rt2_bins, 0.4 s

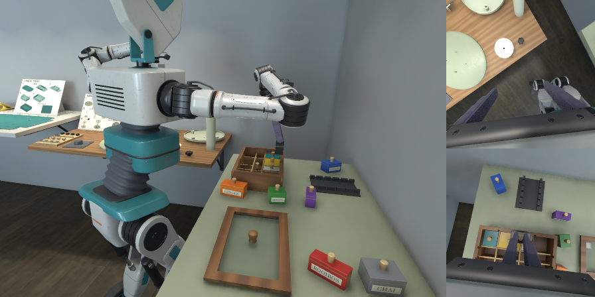R 433 -366 171, 13 -28 -95, -90 -44 0, 15. L 359 320 275, 0 0 -100, 0 -100 0, 128. Camera -531 -839 480, 74 59 -32, 62 -78 2

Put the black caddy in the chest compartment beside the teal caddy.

0 163 195 126 128 128 128 255 128 128 128 128 128 128 0
